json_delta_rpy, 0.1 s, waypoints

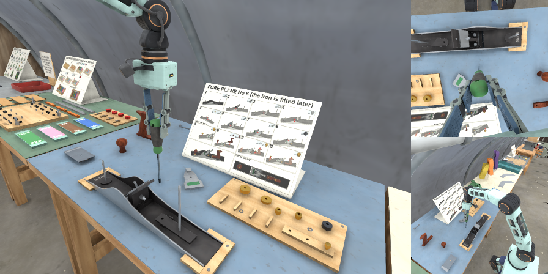R 557 -110 186, 1 2 -100, -20 98 2, 31. Base. Camera 166 -558 423, 74 53 -41, 60 -80 4

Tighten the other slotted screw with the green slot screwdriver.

{"arm": {"position": {"x": -3.8, "y": 17.5, "z": 59.2}, "rotation": {"roll": -0.4, "pitch": 0.3, "yaw": -0.2}, "grip": 0.16}, "base": {"forward": 0.6, "left": -0.2, "turn_left": 0.0}}
